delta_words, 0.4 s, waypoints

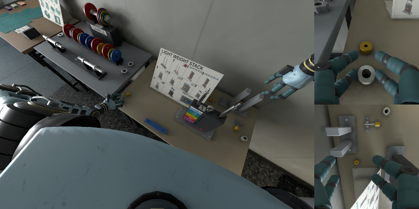R 499 390 255, 1 100 0, -56 0 -83, 58, tips 19 -57 131, 19 17 131, -19 17 131, -19 -57 131. L -267 676 384, 49 50 71, 82 0 -57, 25, tips 19 20 131, 19 -21 131, -19 -22 132, -19 22 132. Base. Camera 716, 0 90 44, 100 0 0

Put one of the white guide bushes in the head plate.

R right 0 open 1t500500500i500500501m500500500r500499500 L right 1 up 38 away 1 tipaway 0 open 1t500500500i500500500m500503499r500497499 B500500500
